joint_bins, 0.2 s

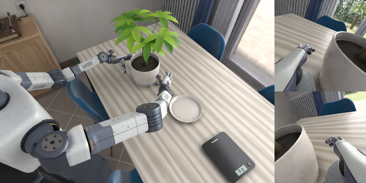R joints 76 25 -124 48 -130 -17 -63, 754 -128 75, 14 81 -57, 98 -17 0, 96, tips 15 -37 106, 21 129 107, 4 130 108, -13 131 104, -31 125 83. L joints 42 11 -24 50 68 -35 15, 753 82 75, 14 -81 -58, -99 -17 0, 96, tips 15 36 106, 21 -130 107, 4 -131 108, -13 -131 104, -31 -124 84. Torso joints 724. Base. Camera 106 -550 979, 44 41 -80, 63 -77 -5

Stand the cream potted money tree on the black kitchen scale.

121 123 148 135 133 146 110 255 128 128 128 128 128 128 128 128 128 128 128 128 128 128 128 127 118 123 130 110 134 146 255 128 128 128 128 128 128 128 128 128 128 128 128 128 128 128 128 128 128 128
